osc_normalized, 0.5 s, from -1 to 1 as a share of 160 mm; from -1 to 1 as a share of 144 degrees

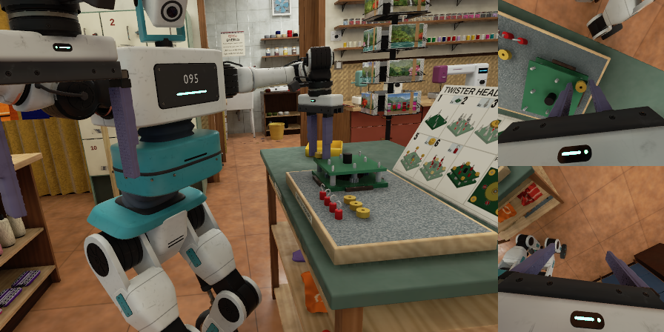R 330 -386 219, 0 0 -100, 0 -100 0, 128. L 353 281 102, 0 0 -100, -93 37 0, 42. Base. Camera 707 -564 333, -56 78 -28, 82 57 -6

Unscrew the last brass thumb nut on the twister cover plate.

[0.000, 0.000, 0.000, 0.000, 0.000, 0.000, -1.00, 0.000, 0.000, 0.000, -0.001, 0.001, -0.396, 0.98, 0.000, 0.000, 0.000]
